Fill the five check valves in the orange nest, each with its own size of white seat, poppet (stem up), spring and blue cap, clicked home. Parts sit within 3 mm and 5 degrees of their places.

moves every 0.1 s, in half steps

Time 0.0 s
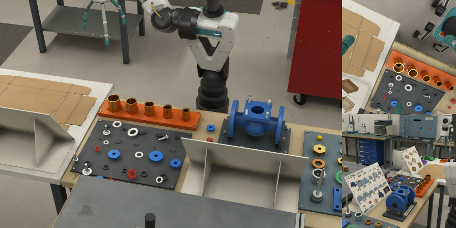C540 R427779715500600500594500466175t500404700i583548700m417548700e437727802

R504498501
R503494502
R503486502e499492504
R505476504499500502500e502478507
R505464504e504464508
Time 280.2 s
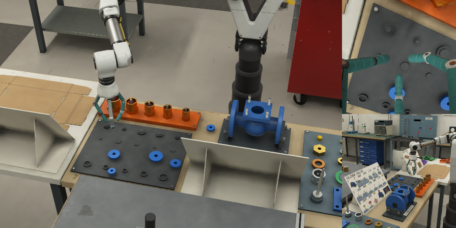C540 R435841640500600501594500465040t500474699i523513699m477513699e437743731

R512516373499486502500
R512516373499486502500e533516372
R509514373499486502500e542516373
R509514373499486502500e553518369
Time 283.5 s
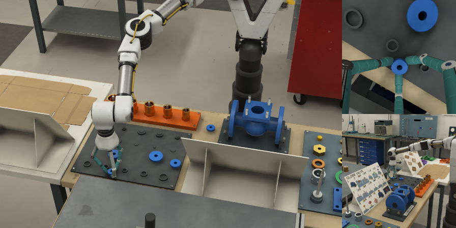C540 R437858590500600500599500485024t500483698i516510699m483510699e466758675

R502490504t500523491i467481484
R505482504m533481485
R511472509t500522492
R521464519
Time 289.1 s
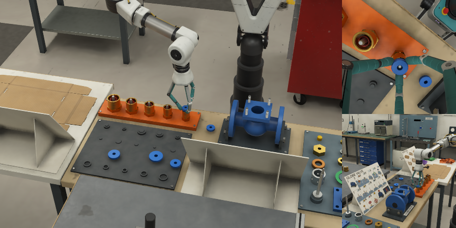C540 R508843665506600502599494485024t500483698i516510699m483510699e443748728

R502502501t500529489i454477474m545477475
R502510501i454476473m546476473
R503516502m547476473
R502520501i453475473
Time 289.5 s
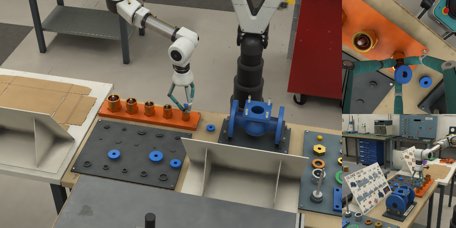C540 R509843665506600502599494485018t500488696i515509698m485508697e443748728

R502524501t500528487i458476476m542477477
R502526501
hold
hold
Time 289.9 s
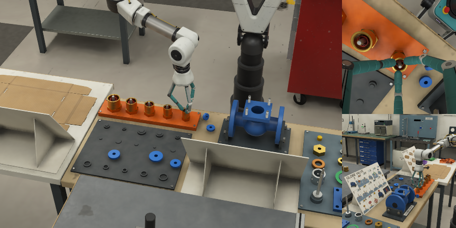C540 R509843665506600501599494485018t500487696i515508697m485507697e443749728

hold
hold
hold
hold
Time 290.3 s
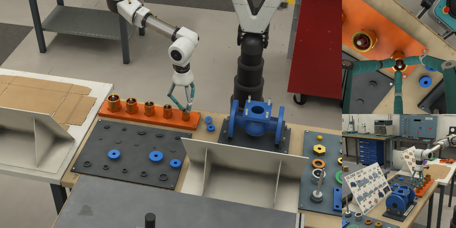C540 R509843665506600501599494485018t500487696i515508697m485507697e443749728

hold
hold
hold
hold
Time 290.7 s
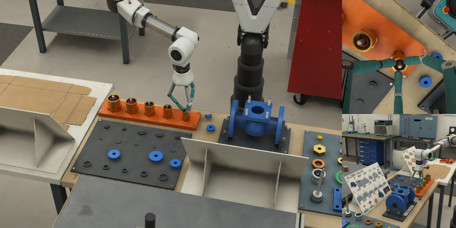C540 R509843665506600501599494485018t500487696i515508697m485507697e443749728

hold
hold
hold
hold
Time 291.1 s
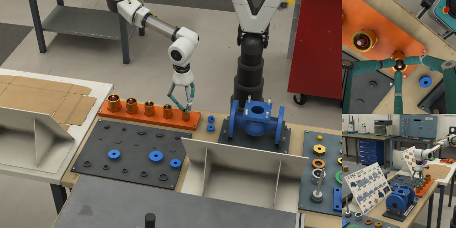C540 R509843665506600501599494485018t500487696i515508697m485507697e443749728

R500514503
R500504503
R500502503
hold
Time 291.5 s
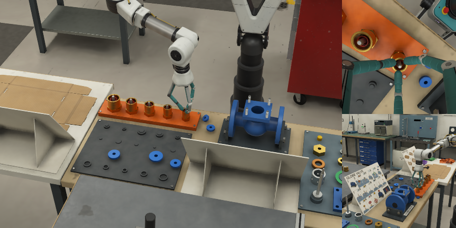C540 R509843665506600502599494485018t500487696i515508697m485507697e443749728

hold
hold
R502498501500500500500
hold
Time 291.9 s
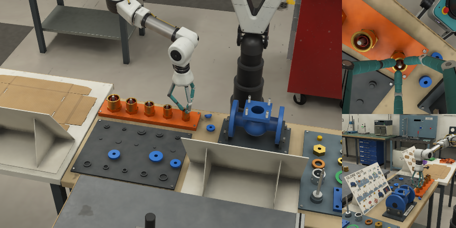C540 R509843665506600502599494485018t500487696i515508697m485507697e443749728

hold
hold
Ri458476477
Rt500521491i466481483m534482484
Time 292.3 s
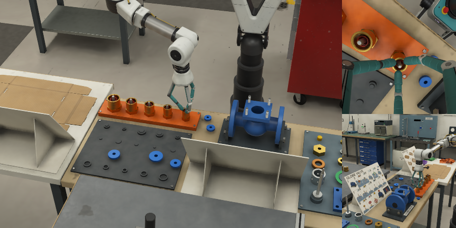C540 R509843665507600502599494485018t500487696i515508698m485507697e443748728

Rt500503499i487493495m513494496
Rt500487503i506504501m494505502
Rt500483504i511507502m489508503
Rt500482504i513508502m487509503
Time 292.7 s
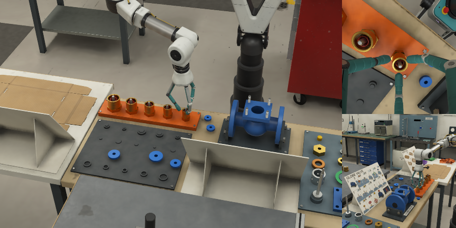C540 R508843665506600502599494485040t500472699i522513699m477513699e443748728

Rt500494501i506504501m492505501
Rt500501500m499501500
Ri499499500
R503492502m502499500
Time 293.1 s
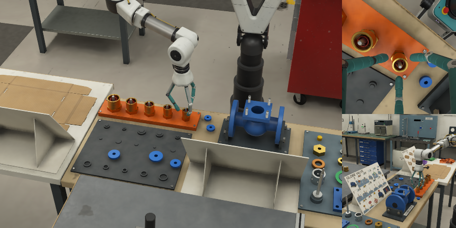C540 R509843665506600502599494485046t500471700i526515699m474515700e443748728

R502486501
R502478501
R502472501
R503476502
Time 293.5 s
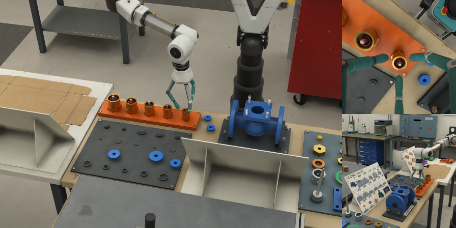C540 R508840665506600502599494485045t500471700i525514699m475515700e443747729

hold
R503494502
hold
hold
R504490501t500502500i499500500m502499500
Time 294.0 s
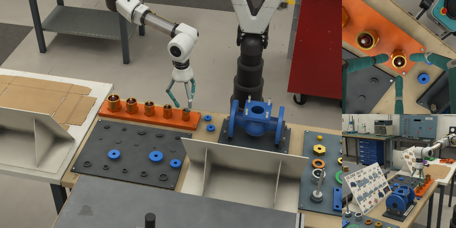C540 R508839665506600502599494485045t500471700i525514699m475515700e443747729

R510486500500502503500t500507498i492496498m508495498
R523486500500516503500t500502500i498499500m502499500
R537492498500530503500
R547500498500540503500
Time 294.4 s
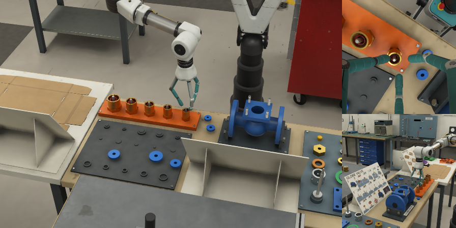C540 R512837665505600501596495474039t500474700i523513699m478513700e443747726

R554506499502544504500
R557510498502544504500
R558512497500544503500
R557514498500544503500e517514458
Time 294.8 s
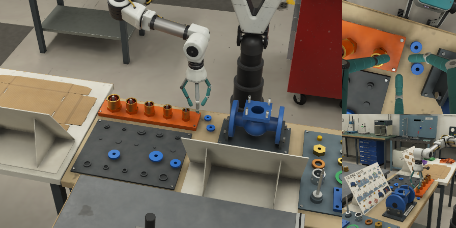C540 R522839664503600501586498449040t500474700i523513699m477513700e447750718

R556518500500544503500
R554520499500544503500
R552524497500544503500
R547528498498546503500
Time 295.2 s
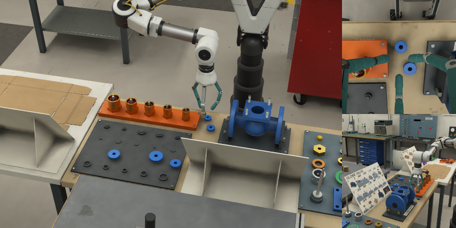C540 R531843664502600501569500428040t500474700i523513699m477513700e451754709

R541534499498546503500
R530534500498544503500
R520528500499542502500
R509518502499528502500
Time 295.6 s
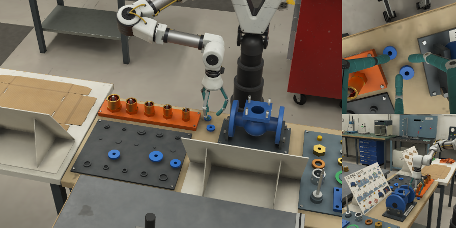C540 R535849664500600500547500412040t500474700i523513699m477513700e455760704

R504506501500514500500
R502500501500504500500
hold
hold
hold
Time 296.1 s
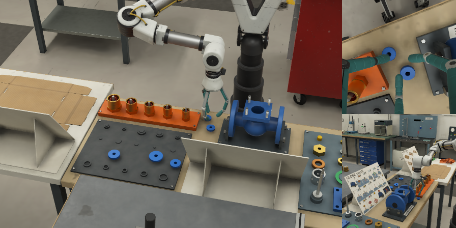C540 R535850663500600500544500410040t500474700i523513699m477513700e456761704

B495494500
B489487500
B487484500
B492490500
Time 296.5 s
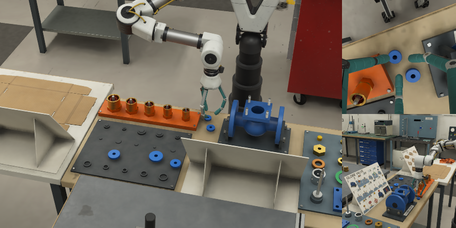C540 R533850668500600500544500410040t500474700i523513699m477513700e452761709

hold
hold
hold
hold
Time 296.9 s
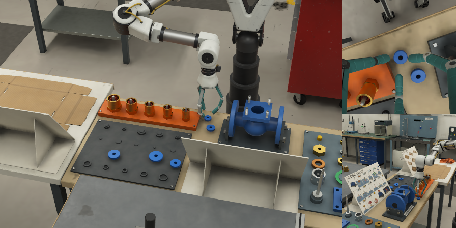C540 R532850668500600500544500410040t500474700i523513699m477513700e452762709

hold
hold
hold
hold
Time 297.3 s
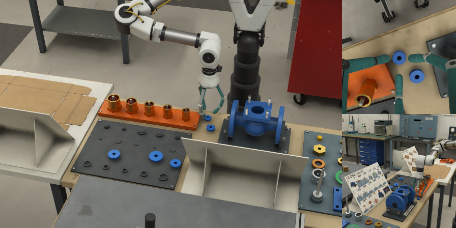C540 R532850669500600500544500410040t500474700i523513699m477513700e452761710

hold
hold
R503518502
R505536504
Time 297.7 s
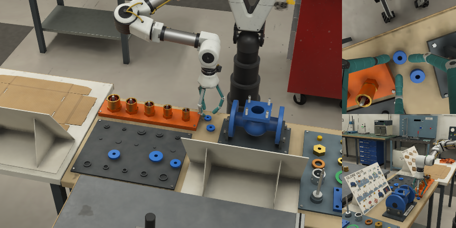C540 R532850669500600500544500410040t500474700i523513699m477513700e452762710

R504546505
R503540502
R503530502
R503520502
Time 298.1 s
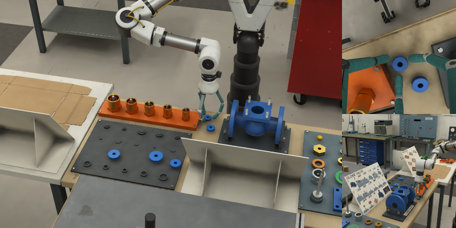C540 R532858669500600500544500410040t500474700i523513699m477513700e453766710

R502512501
hold
hold
R502494501
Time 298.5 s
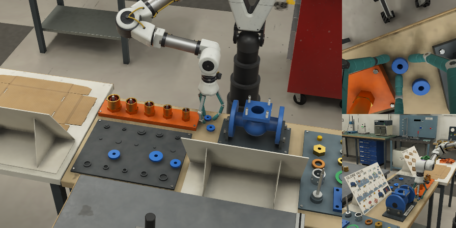C540 R532859669500600500544500410039t500474700i523513699m478513700e453767710

R502484501
R502472501
R502460501
R503456502
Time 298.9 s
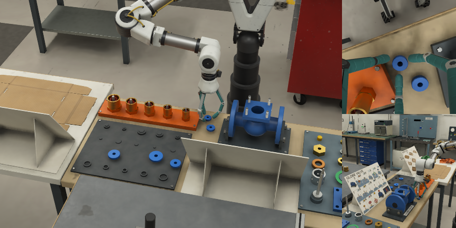C540 R532856669500600500544500410040t500474700i523513699m477513700e453765710

R503458502
R503470500
hold
hold
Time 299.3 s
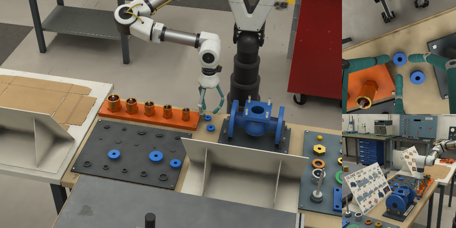C540 R532850669500600500544500410040t500474700i523513699m477513700e452763710

hold
R503516502
R503534502e500508503
R503544502e502516504
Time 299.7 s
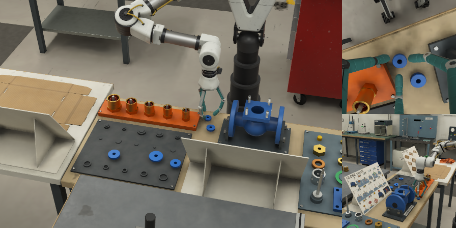C540 R532854669500600500544500410040t500474700i523513699m477513700e452764710

R502538501
R502530501
R502520501
hold
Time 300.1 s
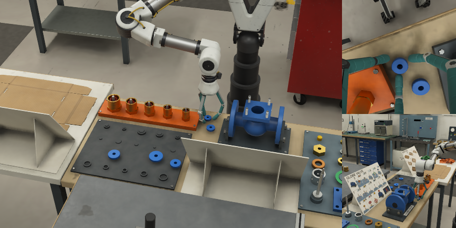C540 R532859669500600500544500410040t500474700i523513699m478513700e453766710

hold
hold
Rt500506500i495497500m505497500
Rt500512500i490495500m510494500
Rt500505499i495497499m506496499
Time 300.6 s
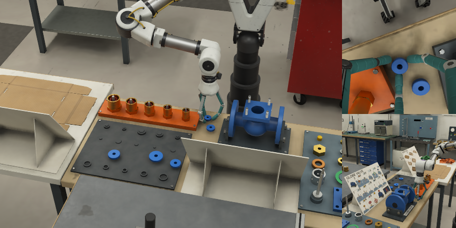C540 R532859669500600500544500410029t500480700i518511700m482510700e453767710

Rt500514495i482490493m518490493
Rt500523490i470483486m530483486
Rt500526489i467481484m533481484
R502496501t500525490
